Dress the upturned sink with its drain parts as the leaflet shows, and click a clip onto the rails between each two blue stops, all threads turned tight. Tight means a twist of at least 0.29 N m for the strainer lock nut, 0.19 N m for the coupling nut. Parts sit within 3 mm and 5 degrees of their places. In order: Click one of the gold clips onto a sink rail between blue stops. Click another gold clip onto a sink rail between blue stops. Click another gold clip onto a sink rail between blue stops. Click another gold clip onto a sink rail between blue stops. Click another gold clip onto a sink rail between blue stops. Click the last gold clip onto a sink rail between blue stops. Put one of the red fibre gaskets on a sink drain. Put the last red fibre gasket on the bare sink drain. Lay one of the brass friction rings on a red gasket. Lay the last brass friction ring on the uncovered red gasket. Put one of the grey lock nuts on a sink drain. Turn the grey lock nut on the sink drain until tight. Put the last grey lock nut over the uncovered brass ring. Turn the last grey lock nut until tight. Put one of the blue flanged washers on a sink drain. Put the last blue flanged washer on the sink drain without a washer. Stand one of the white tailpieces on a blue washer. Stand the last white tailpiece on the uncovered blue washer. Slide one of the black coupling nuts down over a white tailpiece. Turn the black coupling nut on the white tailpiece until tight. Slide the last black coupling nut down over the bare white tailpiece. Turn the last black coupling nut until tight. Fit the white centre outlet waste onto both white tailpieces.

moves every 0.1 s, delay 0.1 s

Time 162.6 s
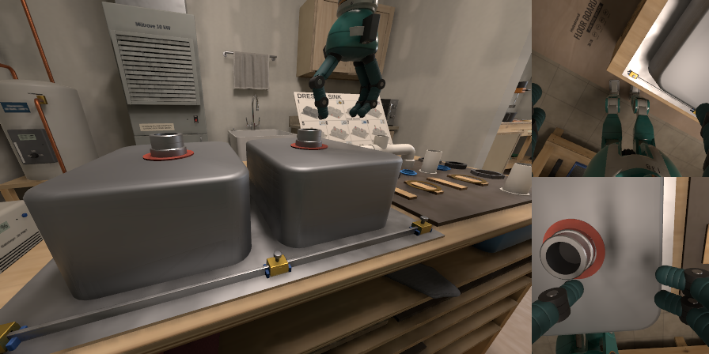C520 R537500341500600500596500528052t500464643i512533639m488533639e602440310 L419461275501600500570499571126t500575645i512426647m488426647e403432208 E454520

R557515515t500517493i500490497m500490497e520488465
R557519515t500496499i500503500m500503500e515490471
R556524514t500489499i500509501m500509501e510494478
R554526514
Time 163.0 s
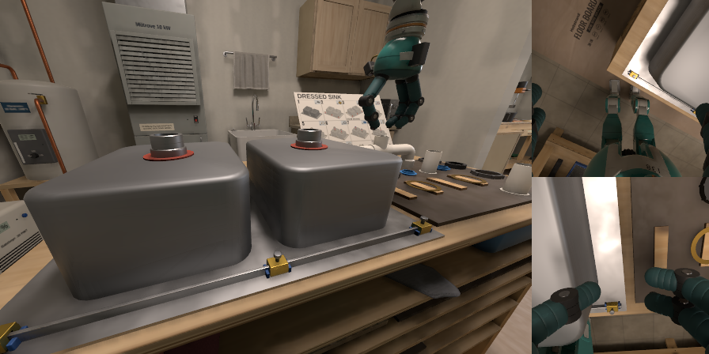C520 R563507347500600500596500527041t500472639i512530638m488530638e611435294 L419461275501600500570499571126t500575645i512426647m488426647e403432208 E454520

R552531513
R551532514
R547533512
R541533510
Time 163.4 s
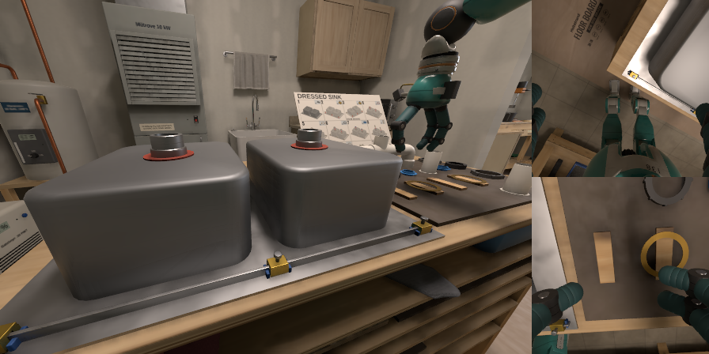C520 R586521353500600500596500527061t500460638i512538639m488539639e613434289 L419461275501600500570499571126t500575645i512426647m488426647e403432208 E454520

R531530508
R522524506
R512517504e500507506
R504511501500500500500
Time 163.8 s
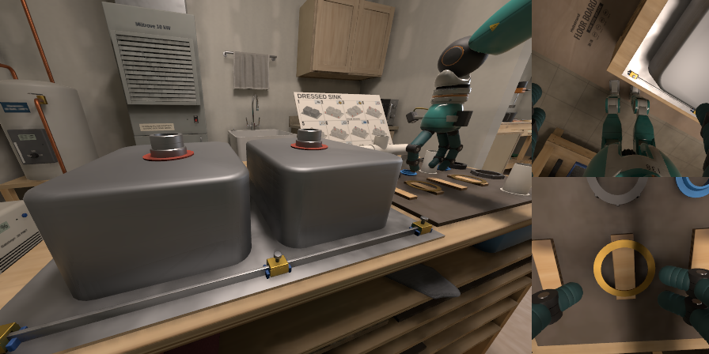C520 R599533356500600500596500528061t500460638i512539639m488539639e613436293 L419461275501600500570499571126t500575645i512426647m488426647e403432208 E454520

R501506500
hold
hold
hold
R499502500
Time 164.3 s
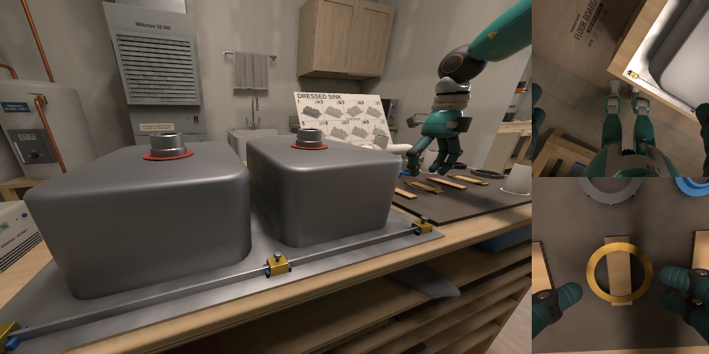C520 R599535356500600500596500528061t500460638i512539639m488539639e613438294 L419461275501600500570499571126t500575645i512426647m488426647e403432208 E454520

R499505499
R500510498
R500512498
R500510499
